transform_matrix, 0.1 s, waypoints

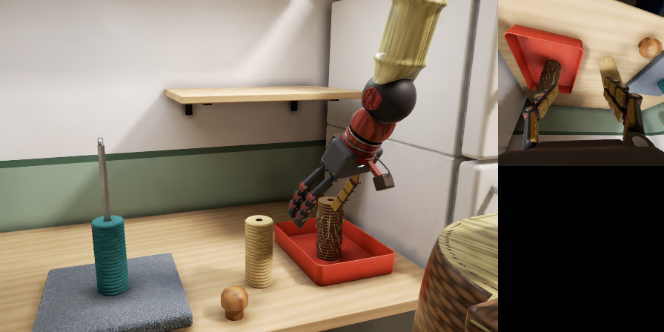R 463 91 163, 54 10 -84, -21 98 -1, 98. Camera -212 513 445, 90 -36 -24, -38 -93 0
matrix: -0.819 -0.208 0.535 0.463 -0.180 0.978 0.104 0.091 -0.545 -0.011 -0.838 0.163; gripper: 0.098

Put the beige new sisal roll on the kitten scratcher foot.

matrix: -0.789 -0.328 0.520 0.455 -0.277 0.945 0.176 0.145 -0.549 -0.005 -0.836 0.160
